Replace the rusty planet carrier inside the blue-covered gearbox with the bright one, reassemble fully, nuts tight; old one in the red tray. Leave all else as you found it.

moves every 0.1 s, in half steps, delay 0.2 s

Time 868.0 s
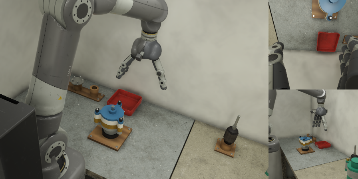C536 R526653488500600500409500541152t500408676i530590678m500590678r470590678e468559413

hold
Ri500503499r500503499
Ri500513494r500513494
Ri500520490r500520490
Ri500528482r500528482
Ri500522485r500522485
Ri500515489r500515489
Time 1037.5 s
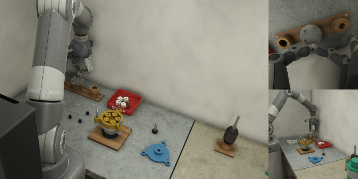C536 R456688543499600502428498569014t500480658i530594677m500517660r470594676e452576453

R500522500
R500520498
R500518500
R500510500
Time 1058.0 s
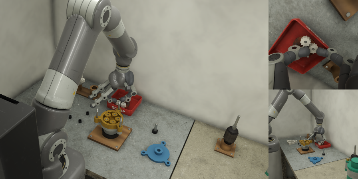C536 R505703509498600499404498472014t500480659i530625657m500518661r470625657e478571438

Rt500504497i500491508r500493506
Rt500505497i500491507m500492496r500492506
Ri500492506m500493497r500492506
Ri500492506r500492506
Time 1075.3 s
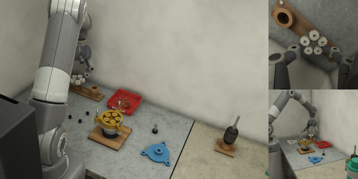C536 R453693539495600499403495475045t500465676i530622659m500534678r470623658e460577453

Rt500538483i500494505m500446471r500493506
Rt500536484i500494505m500449472r500493505
Rt500537484i500493505m500448472r500495504
Ri500493505r500495503
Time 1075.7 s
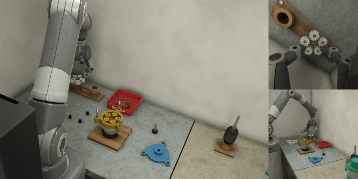C536 R453693539495600499403495475037t500469675i530617664m500529677r470615665e460577453

Rr500494504
Ri500494504
Rr500494503
hold
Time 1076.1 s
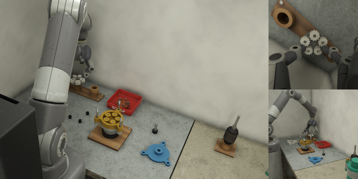C536 R453693539495600499403495475036t500469674i530610669m500529677r470608670e460577453

Rr500496502
R500496500r500495503
R500488500r500494503
R500474498i500499500r500496502
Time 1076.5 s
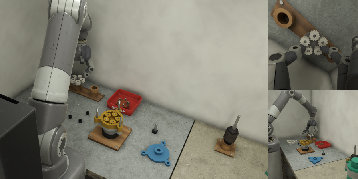C536 R453693539495600499403495475036t500469674i530606672m500529677r470603673e460577453

R503452494r500498501
R510438487500502500500i500499501r500498501
R520436470500506500500i500496502
R533442450498512500500i500496502
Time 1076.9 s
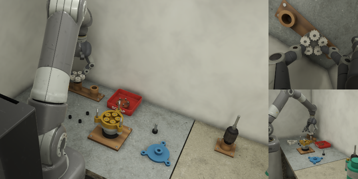C536 R454684538495600499403495475036t500469674i530605672m500529677r470598675e460574448

R550456426498516500500i500500499
R560472409500520500500i500499500r500499500
R567480400500522500500i500497501
R568482396498522500500i500495503r500499500
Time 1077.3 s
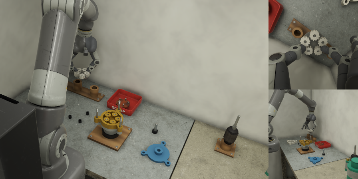C536 R462675525495600500401495485036t500469674i530602673m500529677r470596676e461567438

R568484396498522500500i500495502r500499500
R570484396498522500500i500496502
R568482396498522500500i500498501
R568482396498524502500i500498500
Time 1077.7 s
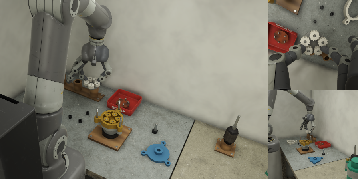C536 R477672503495600501400495502036t500469674i530597676m500529677r470595676e460559418

R567482398498522500500
R565486403496520499500i500499500
R555496418496518499500
R544508435498514500500
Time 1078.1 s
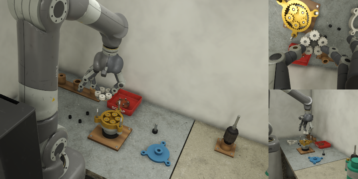C536 R492668480495600502402494519036t500469674i530594676m500529677r470594676e456556401

R530528453498510500500
R520540472498506500500
R509536489
R502522496
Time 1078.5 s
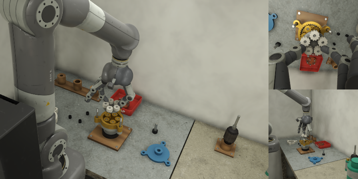C536 R500672467494600502404494528036t500469674i530595676m500529677r470594676e454556394

R500508498
hold
hold
hold
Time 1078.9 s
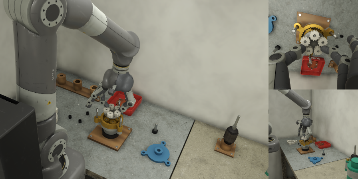C536 R501676466494600502404494529036t500469674i530595676m500529677r470594676e455556397

hold
Rm500448471
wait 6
R498506500t500535485
R498512498
R498516498
R500516500
R500516500
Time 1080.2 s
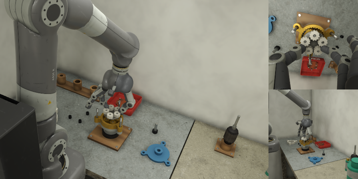C536 R501678466495600502404494529036t500469674i530595676m500529677r470594676e456556397

R500514500
hold
hold
hold
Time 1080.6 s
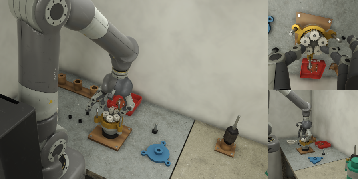C536 R501682466495600502404494529036t500469674i530595676m500529677r470594676e457556399

R500500500
hold
hold
Rt500522492m500466486
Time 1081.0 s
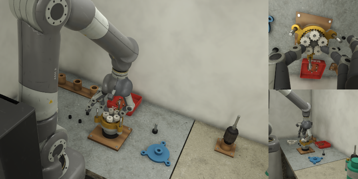C536 R501682466495600502404494529036t500469674i530595676m500529677r470594676e457556399

Rt500504499m500493499
Rt500499500m500501500
Rt500498500m500502500
Rt500497500m500502500
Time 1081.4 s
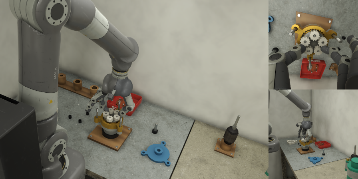C536 R501682466495600502404494529038t500469674i530595676m500530677r470594676e457556399

hold
hold
Rt500499500
Rm500499499
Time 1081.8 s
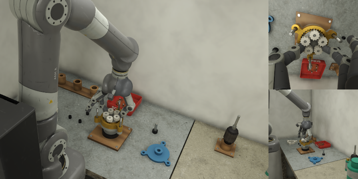C536 R501682466495600502404494529045t500465675i530595676m500534678r470594676e457556399

hold
hold
hold
R500484500t500492500i500510495m500507500r500510495
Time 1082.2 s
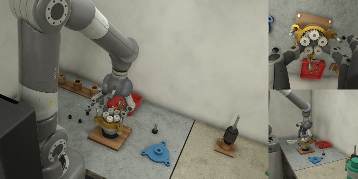C536 R501682466495600502404494529045t500465675i530595676m500534677r470594676e457556399

R500466500t500480500i500517491m500519500r500517491
R496448499t500473501i500517491m500528501r500517491
R490436503500502500500i500516489r500516490
R467438506i500514489m500513501r500514489
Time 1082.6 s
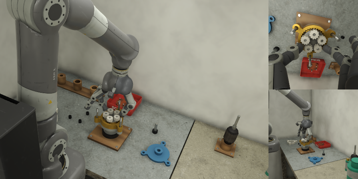C536 R500677466495600502404494529066t500455675i530606671m500544677r470605671e454556395

R440448511498504500500i500512491m500504500r500512491
R411474517498506498500
R389500520498506498500i500504497r500504497
R379514519498506500500r500501499
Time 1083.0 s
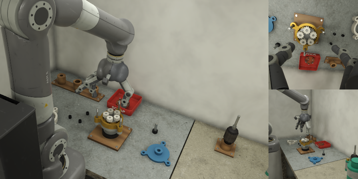C536 R493665467495600502405495530100t500438676i530621660m500561678r470620661e450556389

R379516519500506500500
R378516521500506500500
R376518521500506500500
R378520523500506502500
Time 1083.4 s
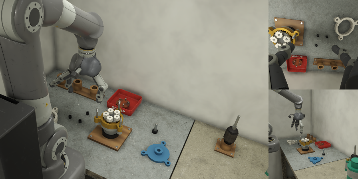C536 R468667471497600501406497535101t500437676i530625657m500561678r470624658e446556384

R382522521500506502500
R401540518
R424562513502504502500
R455574508
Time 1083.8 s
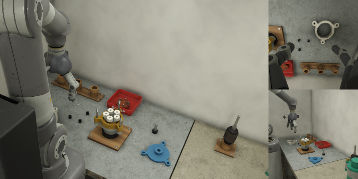C536 R441671476499600500408499540101t500437676i530625657m500561678r470624657e447556388

R481578504
R496578501
R500574500
R500560502
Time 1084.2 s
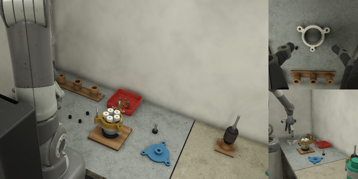C536 R430686477499600500409499542101t500437676i530625657m500561678r470624657e449556402

R502542500
R502520500
R500504500500500500500
R500500500
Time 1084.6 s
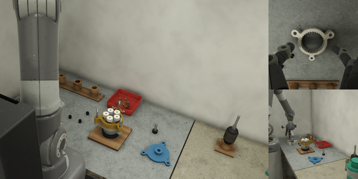C536 R430699478498600500409498542101t500437676i530625657m500561678r470624657e452558413

hold
hold
hold
R500512500
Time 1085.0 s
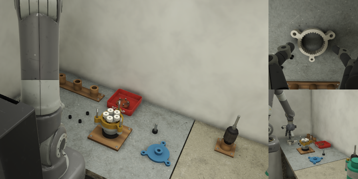C536 R430700478498600500409498542101t500437676i530625657m500561678r470624657e452558414

R500526500
R500532500
R500528500
R500516498
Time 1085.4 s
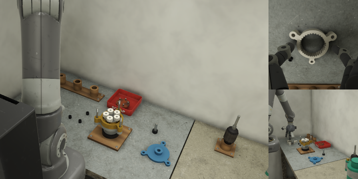C536 R430704478498600500409498542101t500437676i530625657m500561678r470624657e452559417

R500504500
R500500500
hold
Rt500504500m500496500
Rt500505500m500495500
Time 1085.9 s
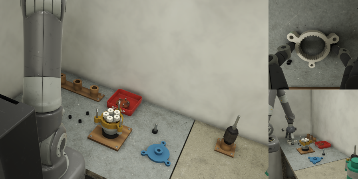C536 R430707478498600500409498542101t500437676i530625657m500561678r470624657e453560420

Rm500495500
Rm500495500
Rt500502500m500495500
Rm500495500
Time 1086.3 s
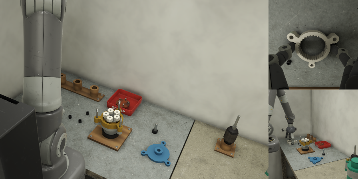C536 R430707478498600500409498542092t500441676i530625657m500556678r470624657e453560420

Rt500503500m500499500
Rt500502500i500499500m500495500
Rt500508500i500496503m500486499r500495505
Rt500513500i500493506m500477498r500493506
Rt500515499i500492506m500477497r500493506
Rt500518499i500492506m500476497r500492506
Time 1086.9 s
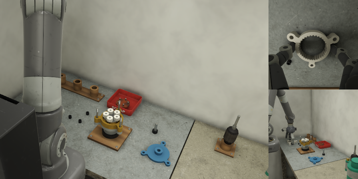C536 R430707478498600500409498542088t500442676i530623658m500553678r470624658e453560420

Ri500492506r500492506
Ri500492505m500476497r500492506
Ri500492505r500492505
R500498500i500492505r500492505
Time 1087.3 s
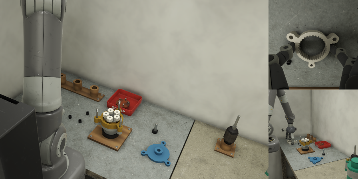C536 R430707478498600500409498542086t500442676i530614665m500552678r470614665e453560420

R500486500i500492505r500493504
R500472500i500492505r500493504
R500456500i500491504r500494503
R500446500
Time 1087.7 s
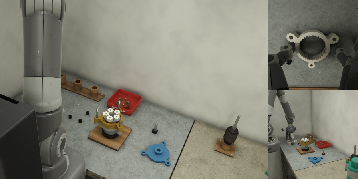C536 R430706478498600500409498541086t500442676i530605671m500552678r470605671e453559419

R504442499i500495502r500496502
R510438497
R525434497r500496501
R543432491
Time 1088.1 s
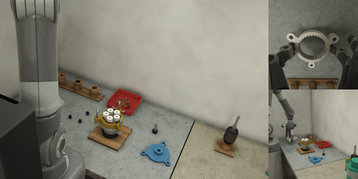C536 R430694477498600501409498542086t500442676i530596675m500552678r470599674e451557408

R570440487
R591448483
R605454479
R610458478
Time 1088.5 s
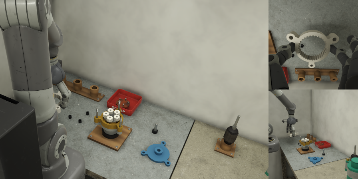C536 R439680476498600501409498541086t500443676i530595676m500552678r470595676e448556394

R612460478
R614460478
R614458478
R612460478
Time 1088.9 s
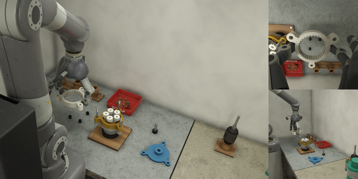C536 R463670471497600501409497541086t500443676i530595676m500552678r470595676e446556384

R607468479
R601482481
R578512486
R554538491
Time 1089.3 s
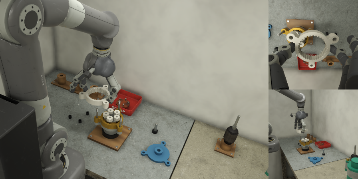C536 R487662466497600501409497541086t500443676i530595676m500552678r470595676e447556384

R527544495
R508536497
R500520498
hold
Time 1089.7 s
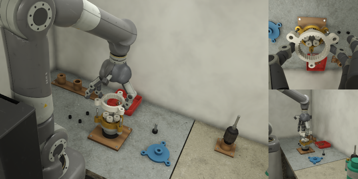C536 R499667464497600500409497542086t500443676i530595676m500552678r470595676e451556390

hold
hold
R500510500500498500500
R500522500
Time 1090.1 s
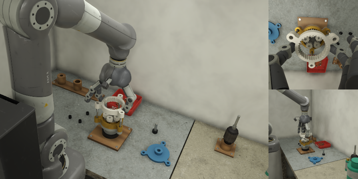C536 R499670464498600500409498542086t500443676i530595676m500552678r470595676e451556391

R500530500
R500532500
R500532500
R500532500
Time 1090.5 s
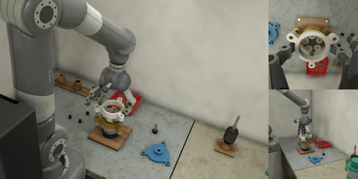C536 R499675464498600500409498541086t500443676i530595676m500552678r470595676e453556393

R500528500
R500524500
R500514500
hold
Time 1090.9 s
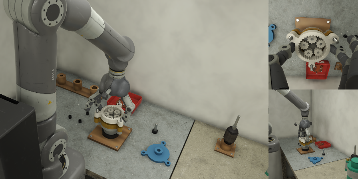C536 R499682464498600500409498541086t500443676i530595676m500552678r470595676e455556397

hold
hold
Rt500492499i500509495m500509500r500509495
Rt500489498
Rt500490498i500509495m500509500r500509495
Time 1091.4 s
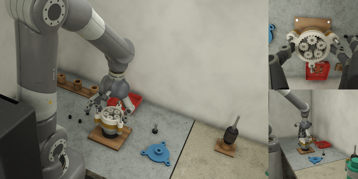C536 R499683464498600501409498541086t500443676i530595676m500552678r470595676e456556398

Rt500494498i500509495m500509499r500509495
Rt500502500i500509495m500507500r500509495
Rt500504501i500509495m500504500r500509495
Rt500503501i500509494r500508494
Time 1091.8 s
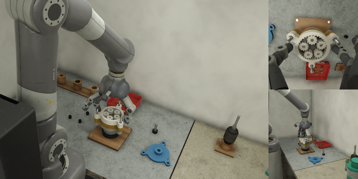C536 R499683464498600500409498541106t500433674i530606670m500562678r470607669e456556398

Rt500501501i500508494r500508494
Rt500499501i500508494r500508494
Ri500507494r500505497
Rr500503497
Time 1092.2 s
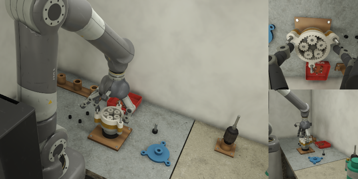C536 R499683464498600500409498541106t500436675i530616663m500565678r470617663e456556398

Ri500504497r500504497
R500498500i500502499
R500486500r500502499
R500470500i500503498r500503498
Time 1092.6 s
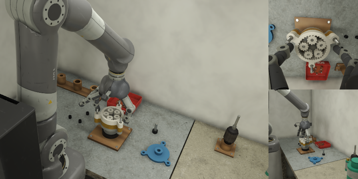C536 R499683464498600500409498541107t500435676i530623658m500565678r470622658e456556398

R500464500
R500466500
R500480500r500503497
Rr500503497
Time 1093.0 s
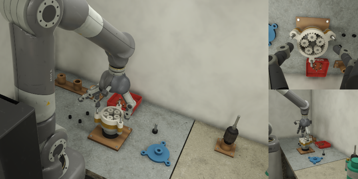C536 R499677464498600501409498541107t500435676i530626656m500565678r470626656e454556395

hold
Rr500502498
hold
Rt500496502m500503501
Rt500488503i500499500m500510502r500499500
Rt500479502i500499501m500515502r500498502
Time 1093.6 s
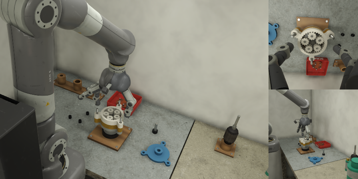C536 R499675464498600500409498541108t500434676i530626656m500566678r470628654e453556393

Rt500480500i500499501m500516500r500498502
Rt500484498m500511499r500501499
Rm500510498r500500499
Rm500507499
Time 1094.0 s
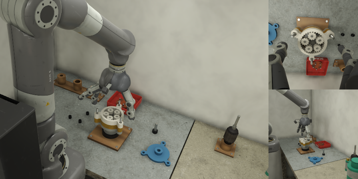C536 R499675464498600500409498541144t500415678i530625656m500582680r470625657e453556393

Rt500497499m500505499r500502498
R500498500t500503500m500496500r500503497
R500494500t500511500m500488500
R502488500m500488500
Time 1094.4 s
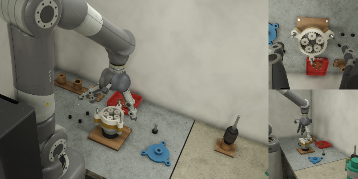C536 R499675464498600500409498541152t500408676i530625657m500590678r470621660e453556393

R506476501t500510499m500490499
R512468502t500508499m500489500
R526472505500500498500t500507499m500489500
R539482507t500506500m500488500
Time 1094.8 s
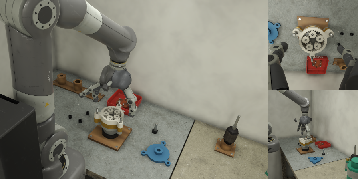C536 R500671464498600501409498541132t500420676i530625657m500576678r470620661e452556392

R551494508t500507500m500489500
R563500512t500507500m500489500
R571506513498500498500t500508500m500488500
R575508513t500508500m500488500
